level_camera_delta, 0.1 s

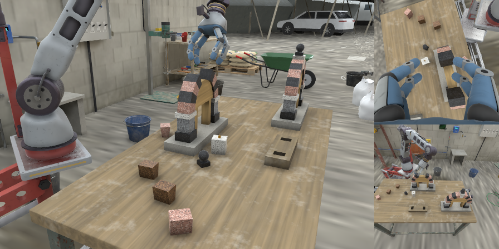R 58 134 968, -23 86 -45, -79 11 61, 65, tips 18 -41 146, 18 41 146, -18 41 146, -18 -41 146. Base. Camera 423, 0 35 94, 100 0 0

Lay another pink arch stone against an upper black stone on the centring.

R490500437500528483501t500500500i500500500m500500500r500500500 B500500500
